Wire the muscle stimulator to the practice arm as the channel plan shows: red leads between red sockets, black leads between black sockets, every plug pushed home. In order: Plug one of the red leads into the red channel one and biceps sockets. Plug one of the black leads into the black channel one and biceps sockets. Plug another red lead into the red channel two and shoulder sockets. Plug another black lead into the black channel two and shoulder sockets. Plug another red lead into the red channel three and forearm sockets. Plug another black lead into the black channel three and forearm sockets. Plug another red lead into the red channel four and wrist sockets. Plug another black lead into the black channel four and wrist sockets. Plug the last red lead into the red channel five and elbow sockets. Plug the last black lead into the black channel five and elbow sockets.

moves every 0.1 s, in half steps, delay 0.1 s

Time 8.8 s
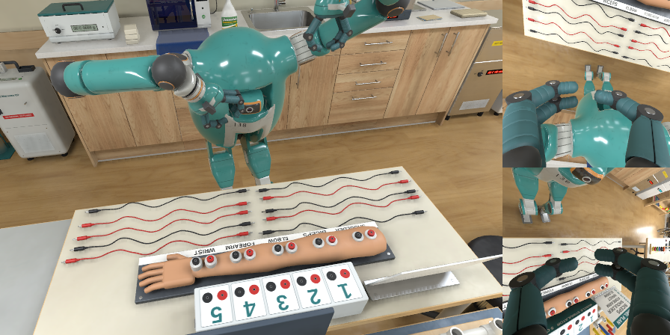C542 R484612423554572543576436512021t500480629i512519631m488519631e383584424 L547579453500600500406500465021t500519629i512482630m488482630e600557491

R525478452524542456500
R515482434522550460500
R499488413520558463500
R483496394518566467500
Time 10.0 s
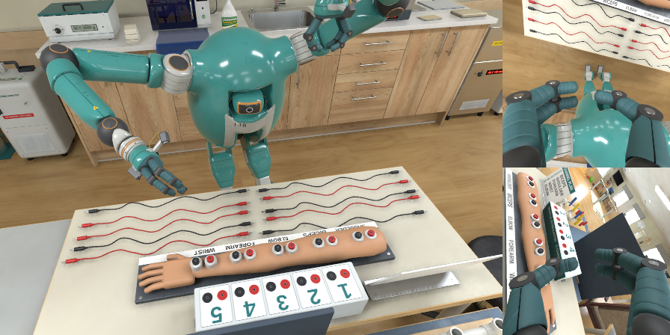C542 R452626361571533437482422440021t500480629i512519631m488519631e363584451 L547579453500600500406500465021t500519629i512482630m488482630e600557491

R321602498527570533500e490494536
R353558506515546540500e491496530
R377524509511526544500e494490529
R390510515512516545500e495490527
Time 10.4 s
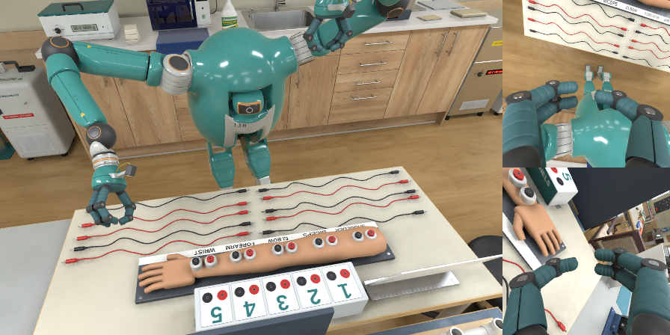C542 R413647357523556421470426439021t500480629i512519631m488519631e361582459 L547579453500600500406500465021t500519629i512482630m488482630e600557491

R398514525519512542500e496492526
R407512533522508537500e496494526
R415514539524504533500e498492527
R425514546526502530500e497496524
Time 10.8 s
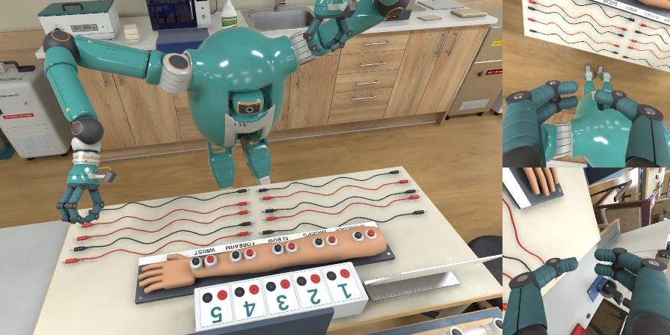C542 R389650362497569427487428432021t500480629i512519631m488519631e360580466 L547579453500600500406500465021t500519629i512482630m488482630e600557491

R435516549529500525500e498498522
R445514551531498522500e497500520
R452514552531496519500e497500520
R462510551529494513500
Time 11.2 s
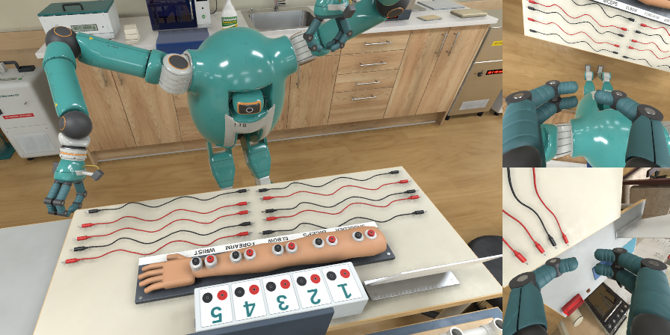C542 R375653372483580443500442419021t500480629i512519631m488519631e359579471 L547579453500600500406500465021t500519629i512482630m488482630e600557491

R469510551527492509500
R476510546525490506500e498498518
R480508544524492503500e498502515
R486506538522492502500e499500513
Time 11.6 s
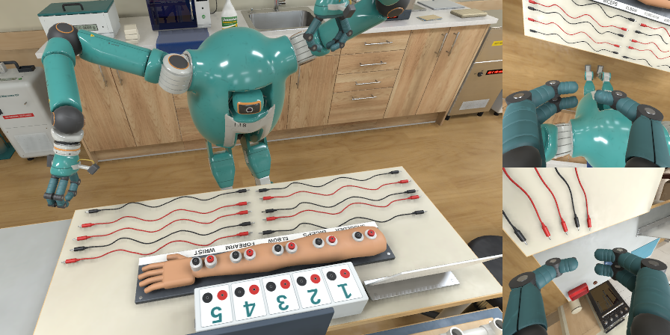C542 R367656384479589459509459409021t500480629i512519631m488519631e359578475 L547579453500600500406500465021t500519629i512482630m488482630e600557491

R489504533518492502500e500500512
R491504530514492499500
R494502525513494498500
R496502518510496499500
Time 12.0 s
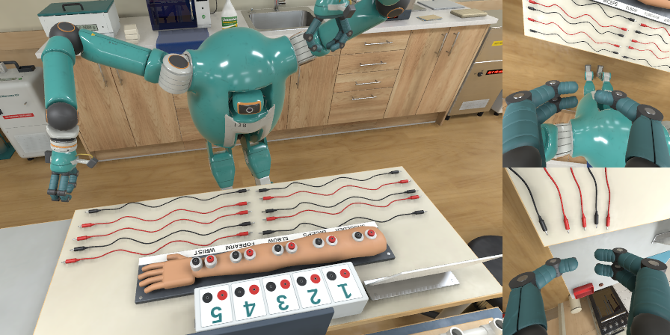C542 R365657392481593470515472405021t500480629i512519631m488519631e359578478 L547579453500600500406500465021t500519629i512482630m488482630e600557491

R497502512507496500500
hold
R501500503
hold
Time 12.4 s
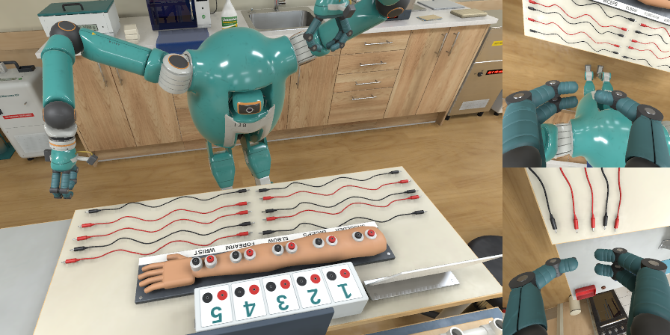C542 R364657395482595474518477404021t500480629i512519631m488519631e359578479 L547579453500600500406500465021t500519629i512482630m488482630e600557491

R500500500
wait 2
L498502499
L492504498502498504500
L482510496505498508500
L471516494508496510500
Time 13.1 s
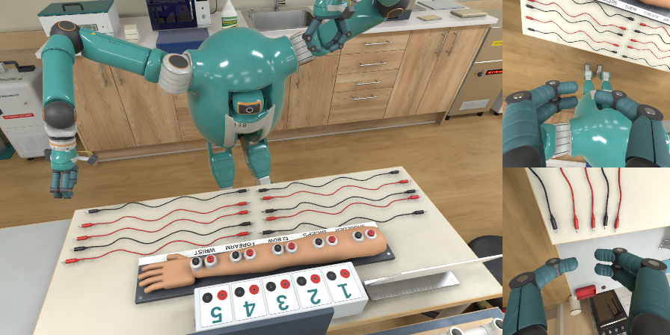C542 R364657395482595474517477404021t500480629i512519631m488519631e359578479 L545580453498600501407498464021t500519629i512482630m488482630e599557491

L460522492509494512500
L451524489511494516500e491504480
L441528490515492521500e487504478
L432532489519488523500e487510471
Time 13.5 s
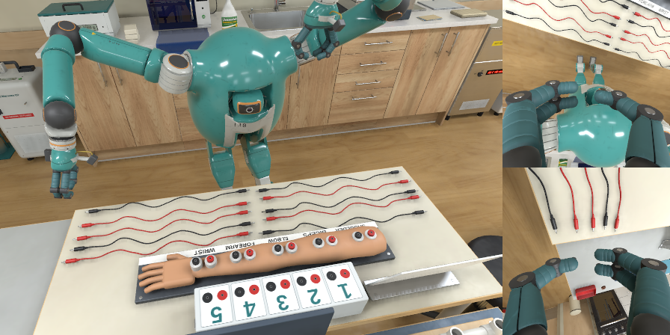C542 R364657395482595474517477404021t500480629i512519631m488519631e359577479 L536584451488599508409492460021t500519629i512482630m488482630e598559487

L425534489524482526500e488516467
L415534490527480528500e482514464
L407536490532476529500e482520461
L402534492536472529500e479524457
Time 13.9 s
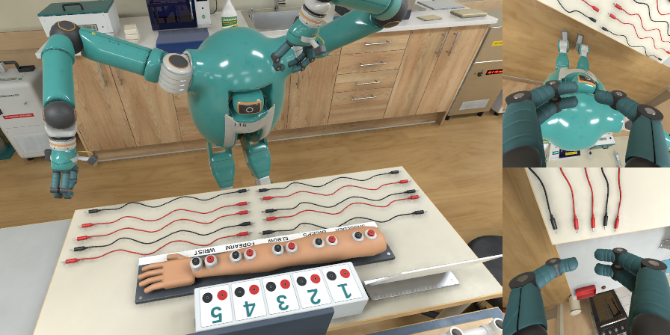C542 R364657395482595474517477404021t500480629i512519631m488519631e359577479 L518591449467592523417483446021t500519629i512481630m488481630e595561480

L399532490542468531500e480532455
L393530486546462528500e476532455
L390532480552456527500e473536453
L388530476558454524500e472538455
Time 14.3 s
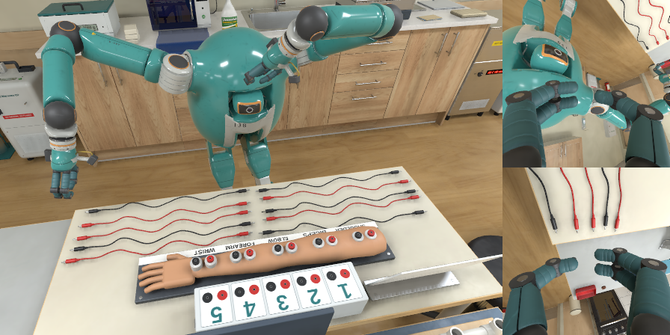C542 R364658395482595474517477404021t500480629i512519631m488519631e359578479 L495598447442572537437489423021t500519629i512481630m488481630e589567470

L390534468564450522500e469546451
L392542458568444518500e468554452
L397550449574440513500e466554456
L402562442577438507500e462558458
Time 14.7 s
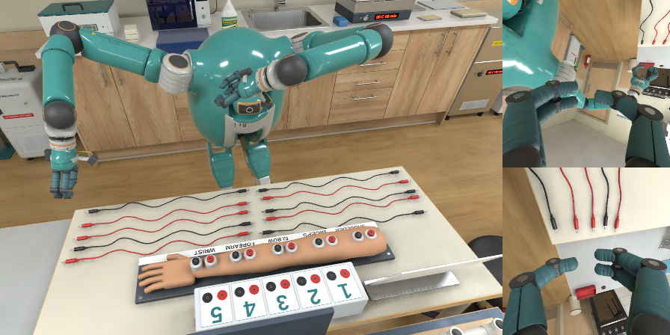C542 R364658395482595474517477404021t500480629i512519631m488519631e359578479 L471605439418543538470525408021t500519629i512481630m488481630e582576459

L409576438581436502500e460560462
L419592434582436501500e461566464
L433590426582434503500
L451564416580430511500
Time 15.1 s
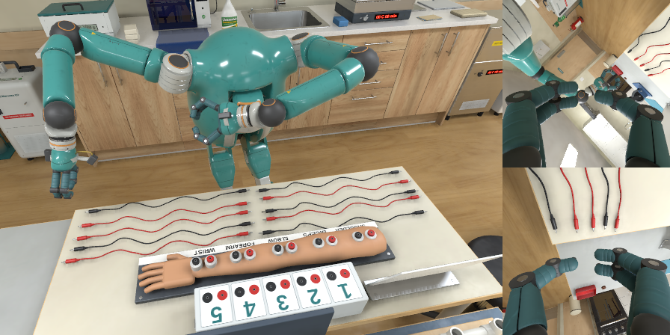C542 R364658395482595474517478404021t500480629i512519631m488519631e359577479 L452622424404524515508574434021t500519629i512481630m488481630e573589451

L475540407578428517500
L496542406580430518500
L512558411583432518500
L524576423584436512500
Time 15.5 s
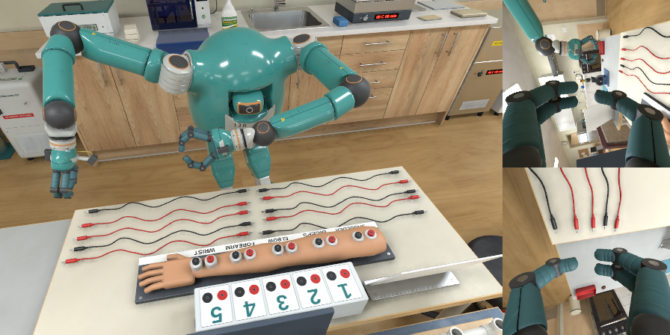C542 R364657395482595474517477404021t500480629i512519631m488519631e359578479 L448632404404515476516599494021t500519629i512481630m488481630e571608448

L528586442582442503500e495580511
L522576460571450492500e485542502
L516562474559458480500e472500492
L517550484551462470500
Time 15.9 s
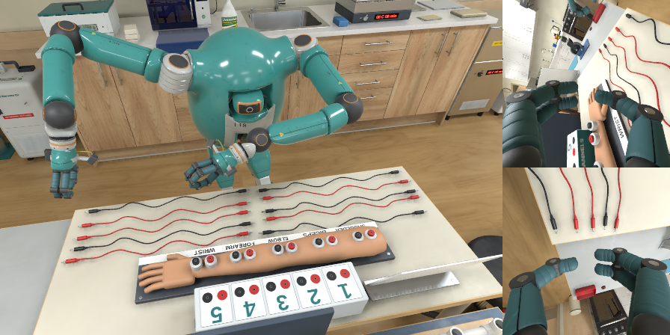C542 R364657395482595474517477404021t500480629i512519631m488519631e359577479 L453650392419536453507585553021t500519629i512481630m488481630e570623449

L521542496544464466500
L526538507540466466500
L533530515538466465500
L538524523535466465500
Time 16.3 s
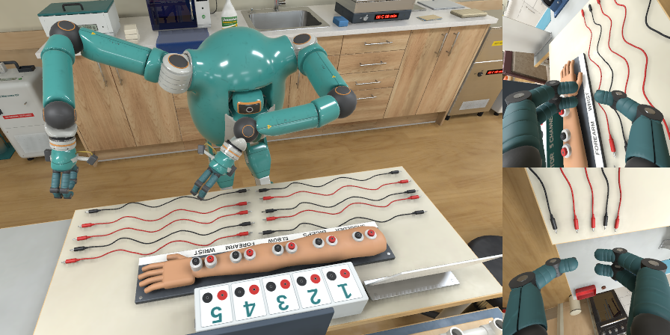C542 R364657395482595474517477404021t500480629i512519631m488519631e359577479 L459659392444568452506561579021t500519629i512481630m488481630e562616446

L539520528533468466500
L541514532528472466500
L544506536525474466500
L543500538523474467500
